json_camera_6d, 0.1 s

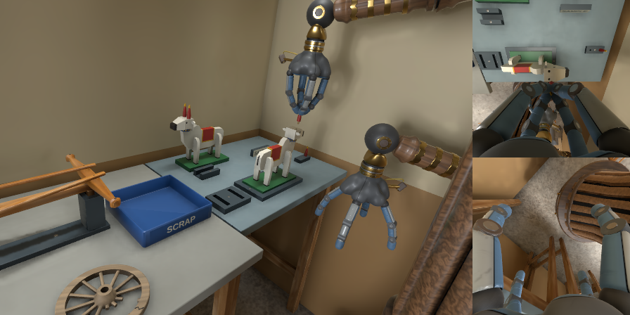R 353 209 859, -11 91 39, -63 24 -74, 195, tips 0 -110 179, 109 0 179, 0 109 179, -109 0 179. L 214 -161 937, -11 91 40, -1 -40 92, 3, tips 0 11 179, 11 0 180, 0 -11 180, -11 0 179. Base. Camera 1273, 11 -91 -39
{"right": {"position": [0.353, 0.209, 0.859], "rotation": [0.771, 0.325, -0.548, -0.628, 0.242, -0.740], "gripper": 0.195, "thumb": [0.000, -0.110, 0.179], "index": [0.109, 0.000, 0.179], "middle": [0.000, 0.109, 0.179], "ring": [-0.109, 0.000, 0.179]}, "left": {"position": [0.214, -0.161, 0.937], "rotation": [-0.994, -0.098, -0.053, -0.009, -0.403, 0.915], "gripper": 0.003, "thumb": [0.000, 0.011, 0.179], "index": [0.011, 0.000, 0.180], "middle": [0.000, -0.011, 0.180], "ring": [-0.011, 0.000, 0.179]}, "base": [0.000, 0.000, 0.000]}

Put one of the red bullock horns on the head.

{"right": {"position": [0.353, 0.208, 0.859], "rotation": [0.771, 0.323, -0.549, -0.628, 0.242, -0.739], "gripper": 0.195, "thumb": [0.000, -0.110, 0.179], "index": [0.109, 0.000, 0.179], "middle": [0.000, 0.109, 0.179], "ring": [-0.109, 0.000, 0.179]}, "left": {"position": [0.211, -0.152, 0.936], "rotation": [-0.993, -0.101, -0.055, -0.011, -0.397, 0.918], "gripper": 0.000, "thumb": [0.000, 0.006, 0.176], "index": [0.003, 0.000, 0.175], "middle": [0.001, -0.003, 0.176], "ring": [-0.006, 0.000, 0.176]}, "base": [0.000, 0.000, 0.000]}
